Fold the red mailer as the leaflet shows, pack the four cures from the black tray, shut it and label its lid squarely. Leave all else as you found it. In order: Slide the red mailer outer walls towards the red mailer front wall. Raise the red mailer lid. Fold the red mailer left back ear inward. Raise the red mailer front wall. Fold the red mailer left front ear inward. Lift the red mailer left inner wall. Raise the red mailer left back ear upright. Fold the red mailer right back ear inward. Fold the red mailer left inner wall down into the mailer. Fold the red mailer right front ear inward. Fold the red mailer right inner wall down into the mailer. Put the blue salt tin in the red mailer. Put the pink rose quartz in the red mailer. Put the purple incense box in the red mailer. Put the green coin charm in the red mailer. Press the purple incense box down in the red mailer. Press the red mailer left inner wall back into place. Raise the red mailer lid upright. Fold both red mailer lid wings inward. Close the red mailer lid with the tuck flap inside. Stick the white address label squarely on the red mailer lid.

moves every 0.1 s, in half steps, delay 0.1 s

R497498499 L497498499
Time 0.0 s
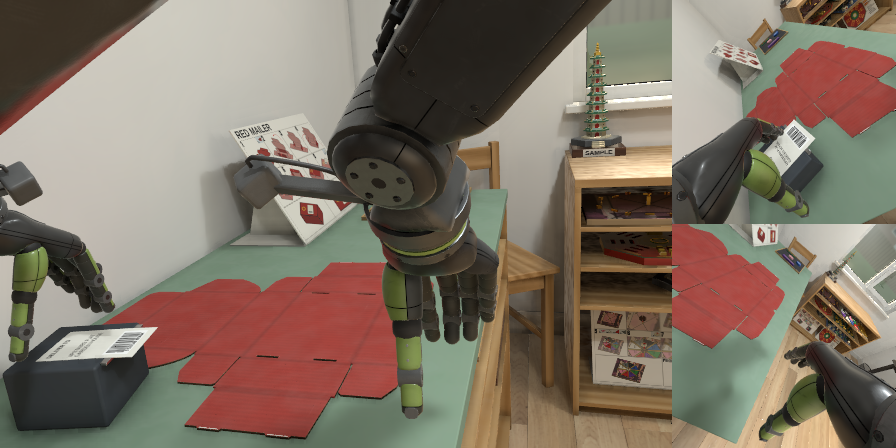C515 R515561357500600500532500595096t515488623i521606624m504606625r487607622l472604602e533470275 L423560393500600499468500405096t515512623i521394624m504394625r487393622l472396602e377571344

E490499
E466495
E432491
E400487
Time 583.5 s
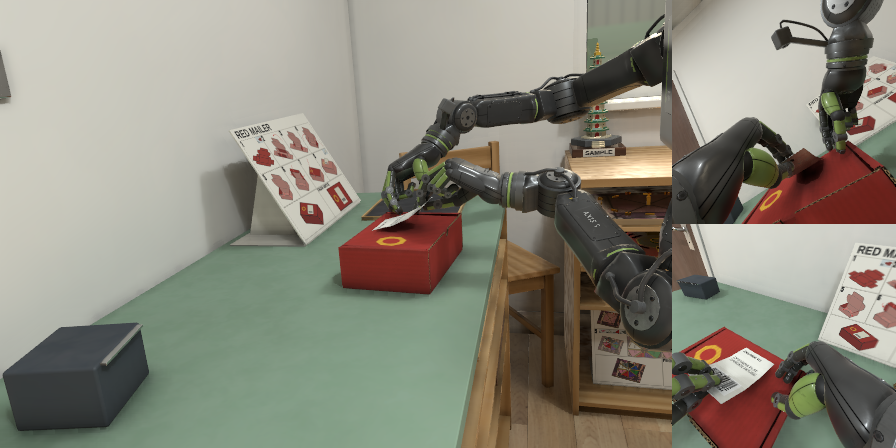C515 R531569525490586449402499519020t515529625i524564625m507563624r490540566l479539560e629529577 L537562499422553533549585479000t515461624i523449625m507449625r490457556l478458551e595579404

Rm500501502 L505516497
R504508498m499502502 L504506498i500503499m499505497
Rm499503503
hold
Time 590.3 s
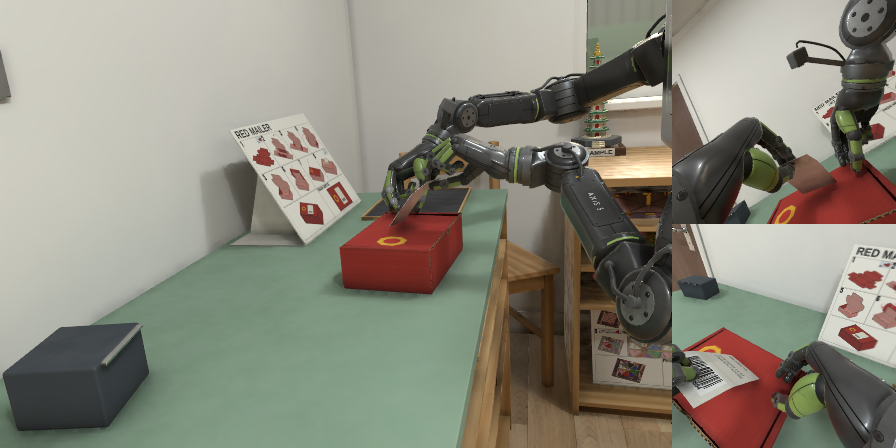C515 R531568525490586449402499519021t515529625i524564625m506564625r490540566l479539560e630529577 L537550500421554530550584481000t515465624i524454624m506451625r490458558l478459553e593579411

L462484517501494502500
L476492510
L490496503
hold
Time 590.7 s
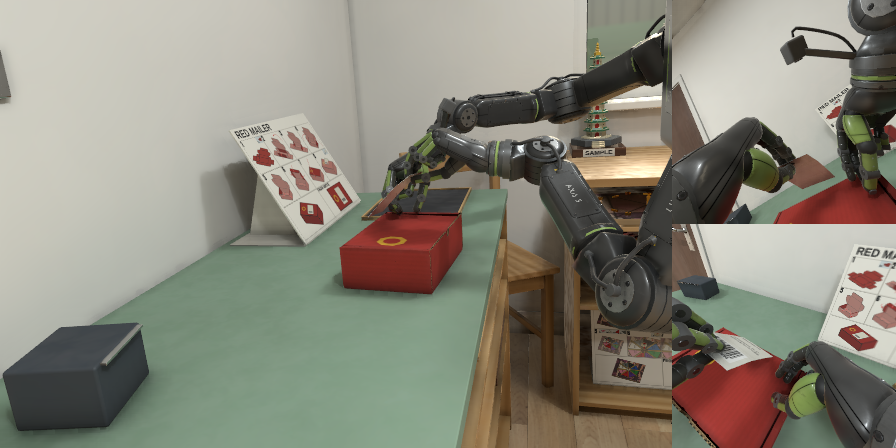C515 R531568525490586449402499519020t515529625i524564625m506564625r490540566l479539560e629529577 L531548502420553528550585482000t515465624i524454624m506451625r490458558l478459553e591577415

Rm499511504
L499500498
L499508498505498497500e499500498
L496516497509496495500
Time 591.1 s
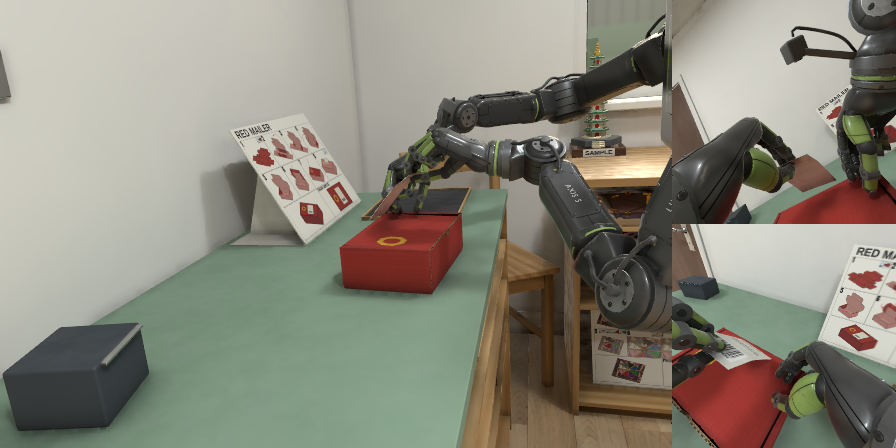C515 R531568525490586449402499519021t515529625i524564625m506564625r490540566l479539560e629529577 L531548502420553529551585484000t515465624i524454624m506451625r490458558l478459553e591577415

L495518498511494495500
L495518498509494495500
Rm500511504 L497516499505496497500
L499510498
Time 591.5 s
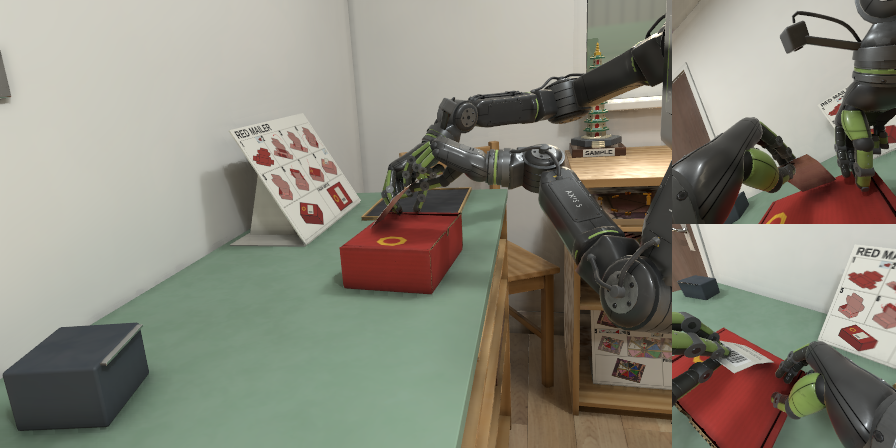C515 R531568525490586449402499519021t515529625i524564625m506564625r490540566l479539560e629529577 L530552502421554529553584491000t515465624i524454624m506451625r490458558l478459553e593578416

L499508498
L501512497
Rm500511504 L510518493
L520524490
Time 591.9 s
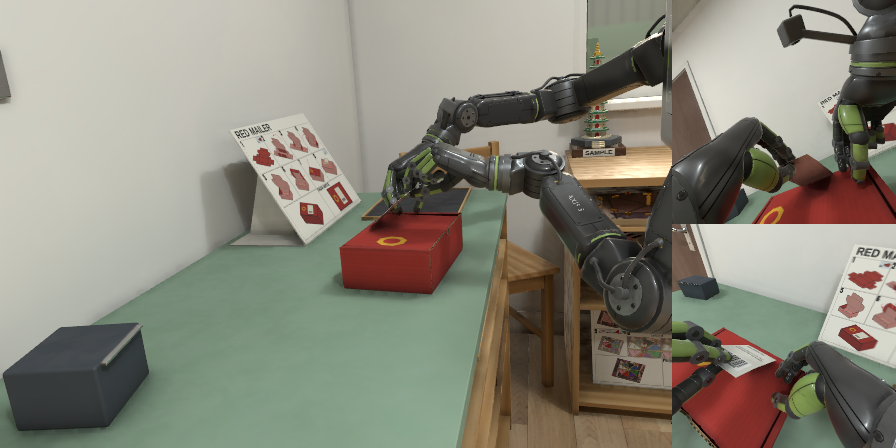C515 R531568525490586449402499519021t515529625i524564625m506564625r490540566l479539560e629529577 L531555502421554529554584491000t515465624i524454624m506451625r490458558l478459553e594579414

L523528488
Rm501511504 L521530489
L520532490
L516530492
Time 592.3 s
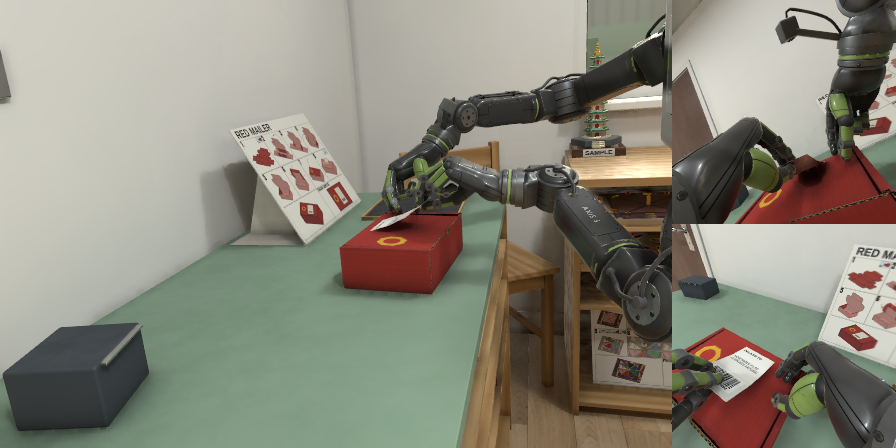C515 R531568525490586449402499519021t515529625i524564625m507564625r490540566l479539560e629529577 L536562500421554529553584491000t515465624i524454624m506451625r490458558l478459553e599580411

L508520494
Rm500511504
L499500498
hold
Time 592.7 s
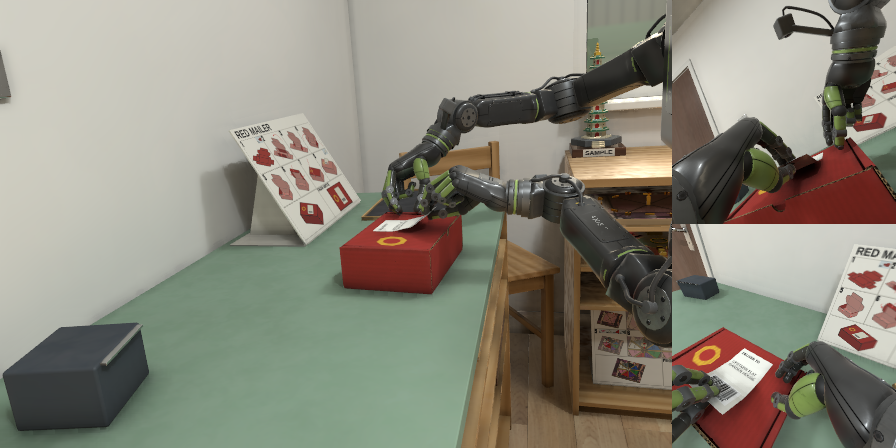C515 R531568525490586449402499519021t515529625i524564625m507564625r490540566l479539560e629529577 L537564499421553529553584491000t515465624i524454624m506451625r490458558l478459553e600580409

R501508497501498497500t500495500i500506500m499517504
R497492495504490500500t500493500i500507500m499520503
R492478493510480502500m499520503
R487474489513472504500m499512500
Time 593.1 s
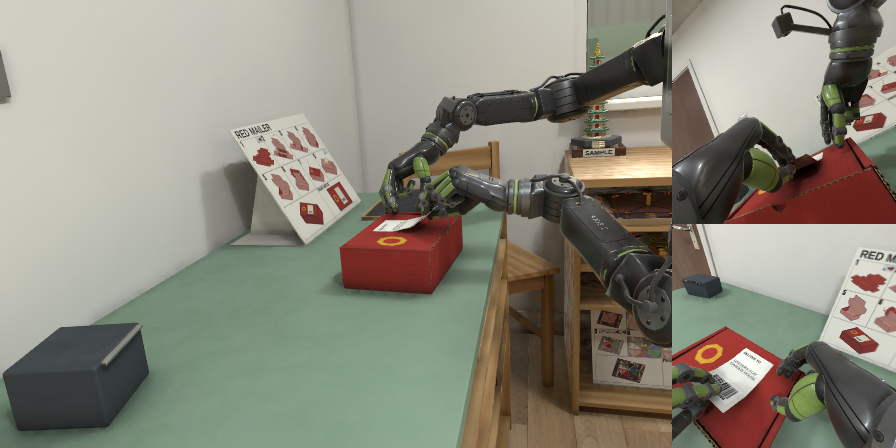C515 R530566525494588453400497509040t515523625i524571625m506584628r490540566l479539560e628528577 L537565499421554529554584491000t515465624i524454624m506451625r490458558l478459553e600581409

R488476486516468505500m500494498 L501498497502502499500
R488482481516466505500m501488497
R486488478516466505500m501489498 L501498497500500500500
R485494479517466507500
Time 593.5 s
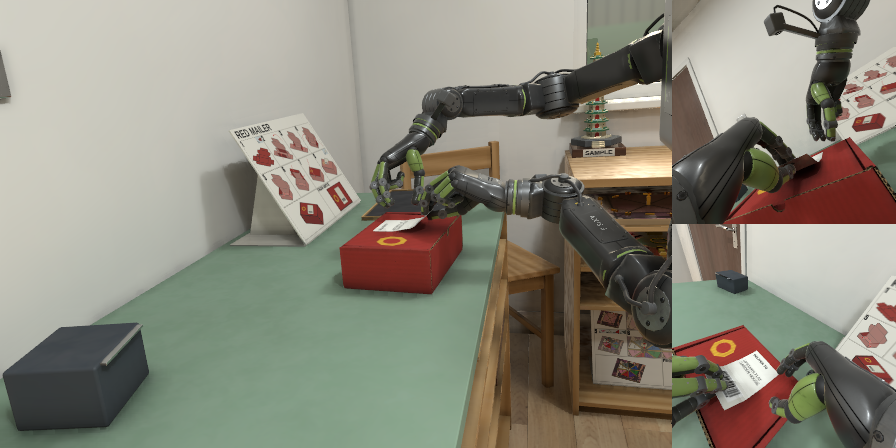C515 R528563522500592461401494486036t515522625i524571625m506574626r490540566l479539560e621525575 L537565499421554530554584491000t515465624i524454624m506451625r490458558l478459553e600581409

R485496479517466507500
R485496479517466507500m500499500
R485496479517466507500e466488482
R486496478515466508500
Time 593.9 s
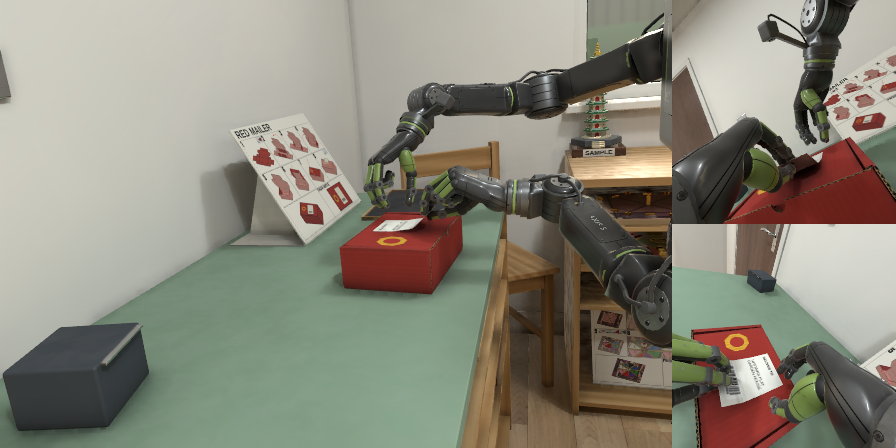C515 R524563518503596474408493461035t515522625i524571625m506572625r490540566l479539560e614524570 L537565499421554529554584491000t515465624i524454624m506451625r490458558l478459553e600581409

R488498477516466505500
R488500477516466505500
R490500476517466507500
R492502475517468507500
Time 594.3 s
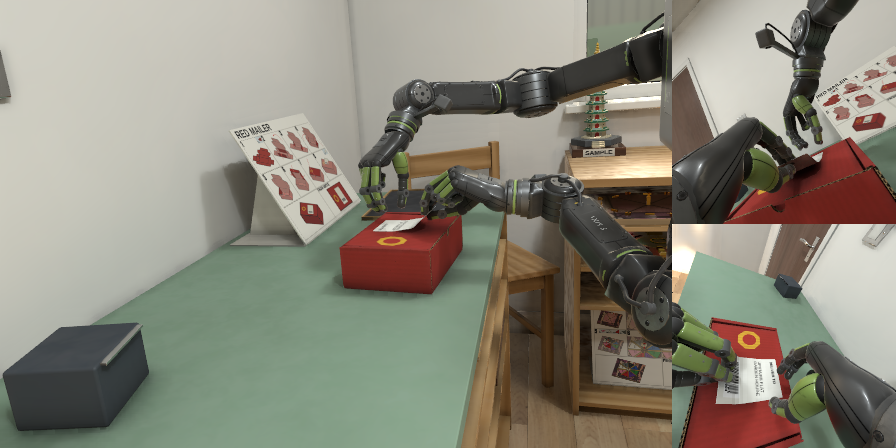C515 R522564514504599486421495438035t515522625i524571625m506571625r490540566l479539560e607523565 L537565499421554529554584491000t516465624i524454624m506451625r490458558l478459553e600581409

R493504474517468507500
R494506476517466507500
R495506478514468506500 L502498499
R499512485509480504500 Lt502495499
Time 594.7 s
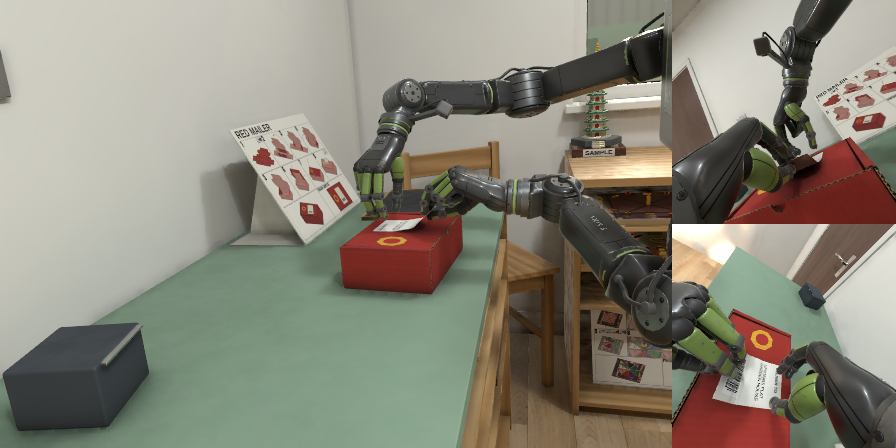C515 R520565510501600499439499421035t515522625i524571625m506571625r490540566l479539560e601522560 L537565499421554529554584491000t515465624i524454624m506451625r490458558l478459553e600581409

R502518495
R502522499
R502520499
R502512499
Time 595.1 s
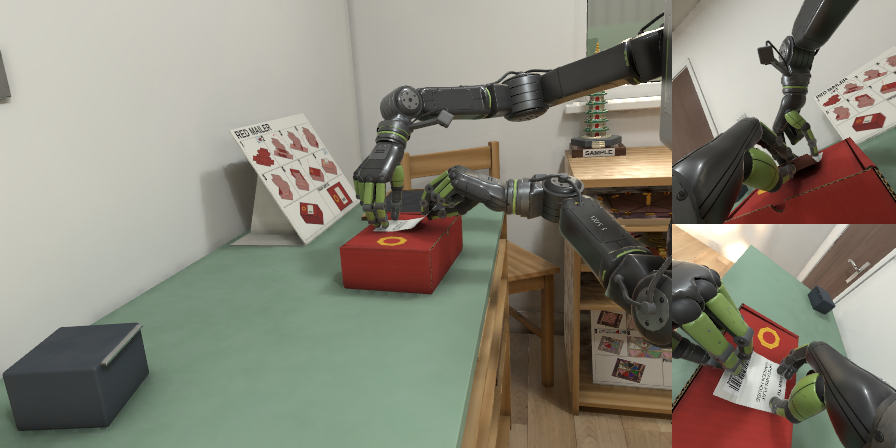C515 R520569509500600500441500419034t515522625i524571625m506571625r490540566l479539560e601524559 L537564499421554529554584491000t516465624i524454624m506451625r490458558l478459553e600581409

hold
hold
Lt501496499i499502500m500501499
Rt500501500i500501501 Lt500499500i500501500
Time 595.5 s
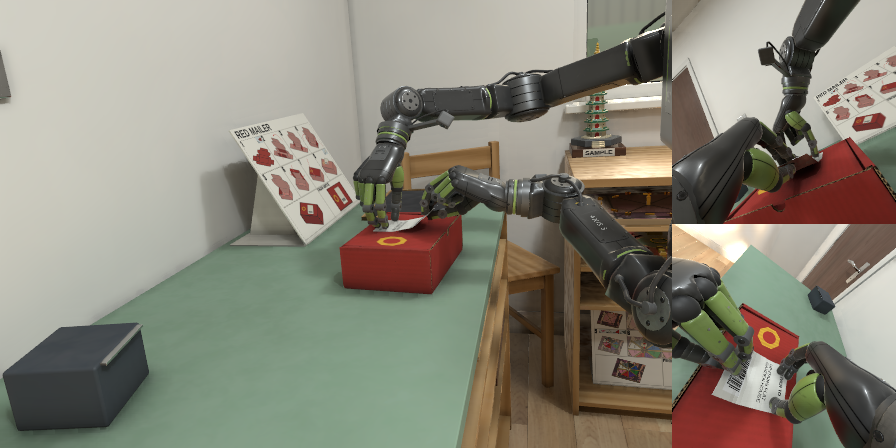C515 R520569509500600500441500419034t515522625i524571625m506571625r490540566l479539560e601524559 L537565499421554529554584491000t516465624i524454624m506451625r490458558l478459553e600581409

Lt500501500i500499500m500499500
Rm500501500 Lt500503500i501495501m500497500
Ri500502500 Lt500505500i501495500m500494500
Rt500502499 Lt500513500i502484501m500485500r500500502l500500502
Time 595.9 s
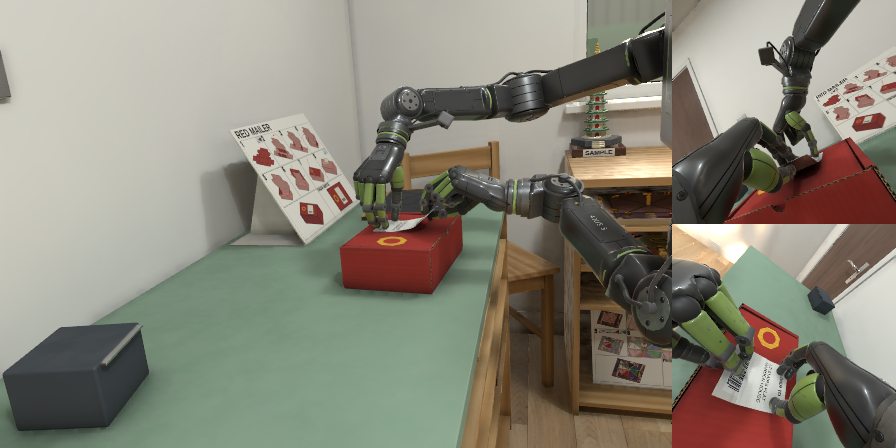C515 R520569509499600500441499419035t515522625i524570625m506571625r490540566l479539560e601524559 L537565499421554529554584491004t515468624i524450625m506448625r490458558l478459553e600581409

Ri499503500 Lt500513500i500486501m500486501r500500504
Lt500511500i499488501l501502503
Lt501507500m500496500r499500503l501502503
Ri500503501m500500501 Ll500501504
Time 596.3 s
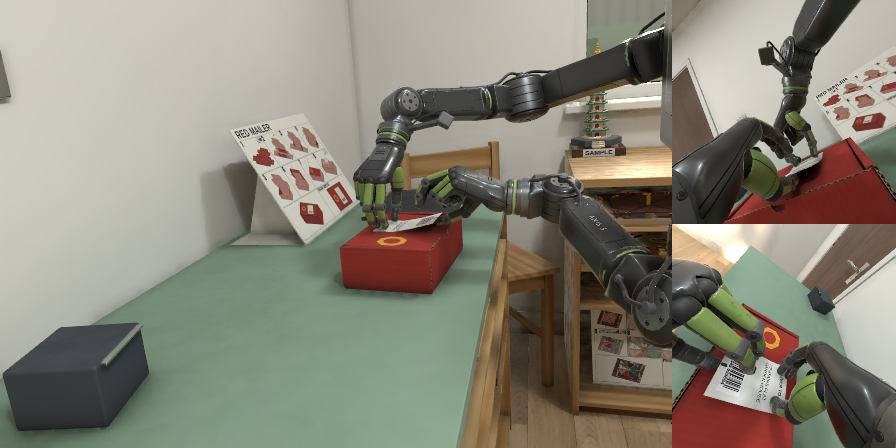C515 R520569509499600500442499419033t515523624i523570625m506571625r490540566l479539560e601524559 L537565499421554529554584491031t514481624i524435626m506434626r490458562l479461556e600581409

Rt499500500 Lt501502500i500499500r500500502l500500502
Lt501500500l500500502
Lt501499500r500501501
Ri500504501 Lt501498500r500501501
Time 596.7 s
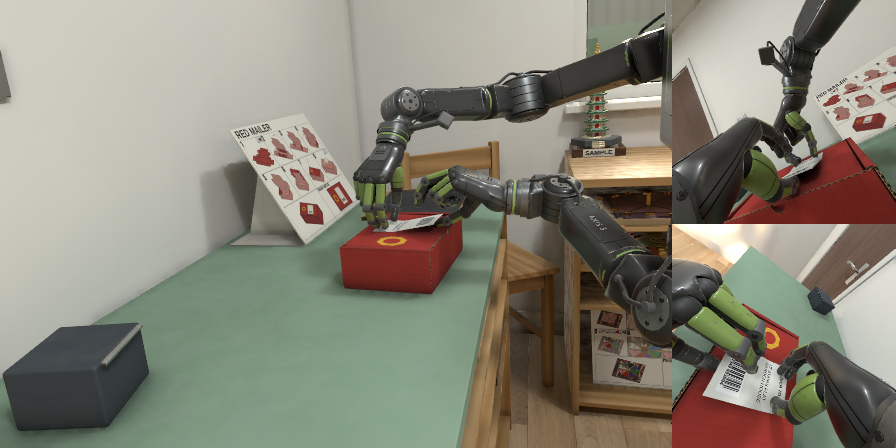C515 R520569509499600500442499419033t514523624i523570625m506571625r490540566l479539560e601524559 L537565499421554529554584491033t515482624i524434626m506434625r490458564l479461559e600581409

Rt501499500 L504498495t500494500r500501501
Ri501504501 L517498489t500491500r500501501
L536498482
L551500476e524504476
